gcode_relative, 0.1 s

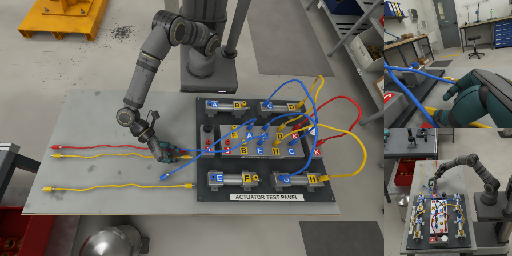R 554 -96 855, -2 84 -54, 100 3 0, 11, tips 13 23 104, 13 56 105, 6 37 62. Base. Camera 755 -71 1482, -45 4 -89, -2 100 5

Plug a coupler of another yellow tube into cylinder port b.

G91 G1 X0.0 Y5.9 Z-1.4 A0.0 B0.0 C0.0 S4.3
M100 (thumb) 0.0 1.2 0.0
